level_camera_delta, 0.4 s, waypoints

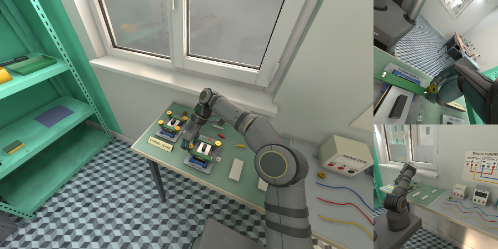R 17 518 379, 0 100 0, -73 0 -68, 19, tips 13 22 104, 18 53 106, 4 54 105. Base. Head 26 45. Camera 592, 0 71 70, 100 0 0

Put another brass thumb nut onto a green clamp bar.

R502502498499501500486t501513496i499492498m500495498 B500500500 E499500
